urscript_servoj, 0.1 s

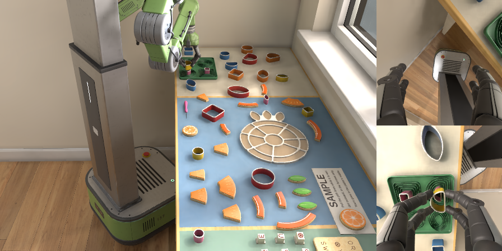R joints -35 -53 72 95 117 151 8, 286 -57 65, 1 0 -100, -81 59 0, 21, tips 19 -18 146, 18 18 146, -18 20 146, -18 -19 146. L joints -4 -67 61 118 120 148 -139, 239 186 67, 0 0 -100, 11 -99 0, 126, tips 18 74 147, 18 -74 147, -18 -74 147, -18 74 147. Torso joints 685. Base. Camera -647 -1241 825, 50 63 -60, 79 -61 2
servoj([-0.6035, -0.9253, 1.2625, 1.6568, 2.0413, 2.6385, 0.1372]) # right
rq_move(213) # right
set_thumb([0.019, -0.018, 0.146]) # right
set_index([0.018, 0.018, 0.146]) # right
set_middle([-0.018, 0.020, 0.146]) # right
set_ring([-0.018, -0.019, 0.146]) # right
servoj([-0.0694, -1.1722, 1.0685, 2.0673, 2.1017, 2.5753, -2.4296]) # left
rq_move(0) # left
set_thumb([0.018, 0.074, 0.147]) # left
set_index([0.018, -0.074, 0.147]) # left
set_middle([-0.018, -0.074, 0.147]) # left
set_ring([-0.018, 0.074, 0.147]) # left
set_torso([0.685])
set_base([0.000, 0.000, 0.0000])

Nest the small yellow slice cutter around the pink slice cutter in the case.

servoj([-0.6036, -0.9194, 1.2496, 1.6606, 2.0495, 2.6323, 0.1430]) # right
rq_move(243) # right
set_thumb([0.019, -0.017, 0.146]) # right
set_index([0.018, 0.015, 0.146]) # right
set_middle([-0.018, 0.016, 0.146]) # right
set_ring([-0.018, -0.015, 0.146]) # right
set_base([0.000, 0.000, -0.0001])
